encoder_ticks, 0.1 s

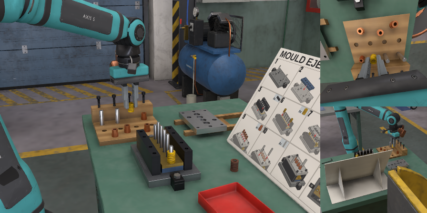R joints -41 -19 125 0 73 -57, 357 256 79, 0 0 -100, -99 -15 0, 18. Camera 171 -744 431, 26 91 -34, 96 -27 -1
1582,1833,3476,2046,2880,1395,18

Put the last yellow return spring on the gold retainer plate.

1669,1796,3476,2046,2917,1324,0
